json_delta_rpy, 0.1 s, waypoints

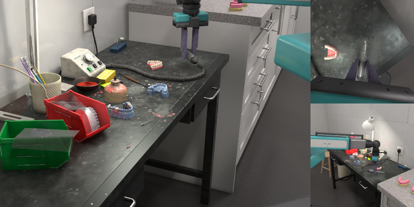R 622 251 39, 0 0 -100, -8 -100 0, 28. Camera -851 1007 587, 84 -35 -42, -38 -93 2

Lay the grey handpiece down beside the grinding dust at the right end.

{"arm": {"position": {"x": 0.0, "y": 0.0, "z": -22.0}, "rotation": {"roll": 0.0, "pitch": 0.1, "yaw": -0.2}, "grip": 0.34}}
